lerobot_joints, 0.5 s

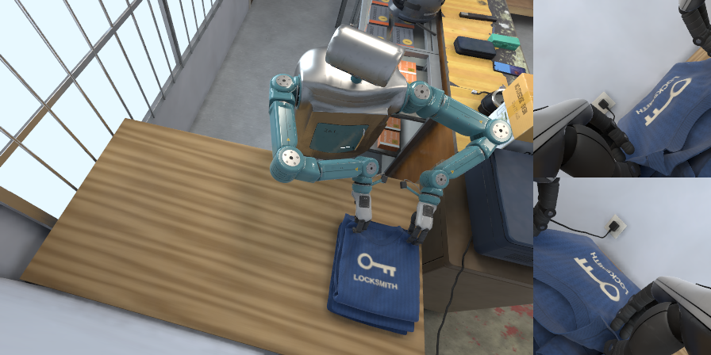R joints 99 3 -102 106 36 -97 110, 504 51 93, 25 -1 -97, 97 -6 25, 12, tips 15 33 124, 21 60 125, 4 60 125. L joints 79 71 -88 128 10 -45 77, 544 238 94, 43 -11 -89, -86 23 -45, 10, tips 15 -33 124, 21 -59 126, 4 -58 126. Torso joints 229. Base. Camera 854 -309 1045, -49 2 -87, -2 100 4
{"right_j1.pos": 99.5, "right_j2.pos": 2.8, "right_j3.pos": -101.7, "right_j4.pos": 106.4, "right_j5.pos": 36.0, "right_j6.pos": -96.6, "right_j7.pos": 109.5, "right_grip.pos": 13, "right_thumb_x.pos": 15.2, "right_thumb_y.pos": 33.2, "right_thumb_z.pos": 124.3, "right_index_x.pos": 21.0, "right_index_y.pos": 60.5, "right_index_z.pos": 125.3, "right_middle_x.pos": 4.1, "right_middle_y.pos": 60.5, "right_middle_z.pos": 124.9, "left_j1.pos": 79.2, "left_j2.pos": 70.8, "left_j3.pos": -87.9, "left_j4.pos": 128.1, "left_j5.pos": 9.8, "left_j6.pos": -44.9, "left_j7.pos": 77.2, "left_grip.pos": 11, "left_thumb_x.pos": 15.2, "left_thumb_y.pos": -33.5, "left_thumb_z.pos": 124.4, "left_index_x.pos": 20.9, "left_index_y.pos": -58.8, "left_index_z.pos": 125.7, "left_middle_x.pos": 4.2, "left_middle_y.pos": -58.5, "left_middle_z.pos": 125.8, "t1.pos": 228.5, "forward.pos": 0.0, "left.pos": 0.0, "turn_left.pos": 0.0}

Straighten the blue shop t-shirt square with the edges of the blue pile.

{"right_j1.pos": 99.0, "right_j2.pos": 3.0, "right_j3.pos": -100.6, "right_j4.pos": 105.6, "right_j5.pos": 38.3, "right_j6.pos": -96.1, "right_j7.pos": 108.1, "right_grip.pos": 0, "right_thumb_x.pos": 15.4, "right_thumb_y.pos": 40.6, "right_thumb_z.pos": 124.3, "right_index_x.pos": 21.1, "right_index_y.pos": 51.2, "right_index_z.pos": 125.4, "right_middle_x.pos": 4.1, "right_middle_y.pos": 52.9, "right_middle_z.pos": 125.0, "left_j1.pos": 80.6, "left_j2.pos": 70.5, "left_j3.pos": -88.5, "left_j4.pos": 128.2, "left_j5.pos": 14.4, "left_j6.pos": -45.8, "left_j7.pos": 74.3, "left_grip.pos": 0, "left_thumb_x.pos": 15.3, "left_thumb_y.pos": -42.7, "left_thumb_z.pos": 124.1, "left_index_x.pos": 21.0, "left_index_y.pos": -47.6, "left_index_z.pos": 124.6, "left_middle_x.pos": 4.2, "left_middle_y.pos": -47.3, "left_middle_z.pos": 124.9, "t1.pos": 228.6, "forward.pos": 0.0, "left.pos": -0.1, "turn_left.pos": 0.0}
